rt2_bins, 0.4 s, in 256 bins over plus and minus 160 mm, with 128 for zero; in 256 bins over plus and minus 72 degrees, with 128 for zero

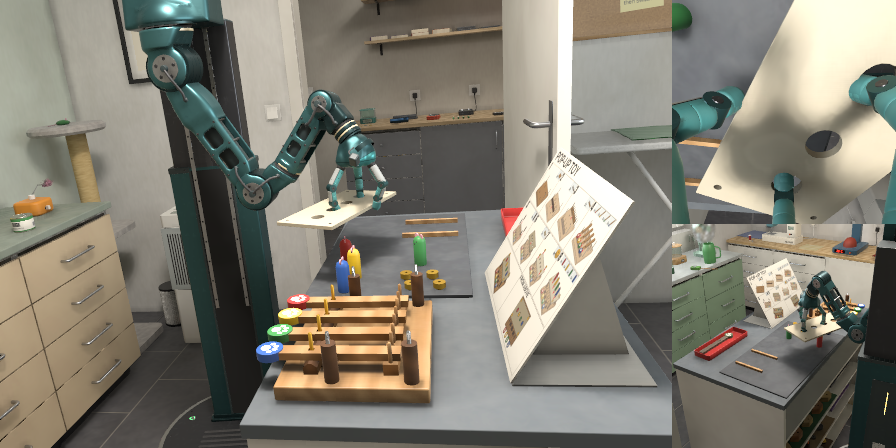R 156 406 146, 0 0 -100, -52 -86 0, 89, tips 0 -42 152, 51 29 152, -50 29 152. Base. Camera 1414 428 466, -96 -6 -28, -4 99 -10

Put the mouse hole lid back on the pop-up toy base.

0 128 128 128 128 128 128 127 128 128 128 129 127 128 128 127 128 128 128 105
